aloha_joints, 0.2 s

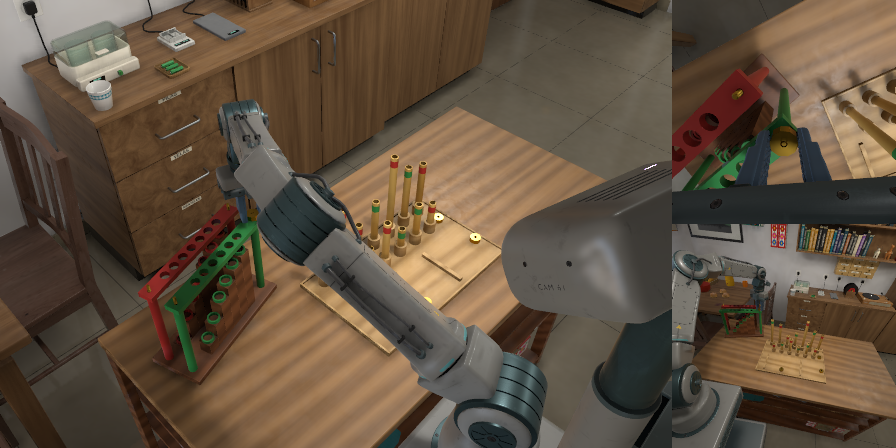R joints -21 52 -53 71 41 75 172, 674 -73 235, 0 0 -100, -39 -92 0, 25. Torso joints 595. Base. Camera -96 516 1119, 49 -53 -69, -74 -68 0
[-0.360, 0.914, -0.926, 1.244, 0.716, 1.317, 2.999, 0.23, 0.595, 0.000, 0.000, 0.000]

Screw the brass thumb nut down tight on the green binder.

[-0.360, 0.914, -0.925, 1.250, 0.716, 1.312, 2.996, 0.32, 0.595, 0.000, 0.000, 0.000]
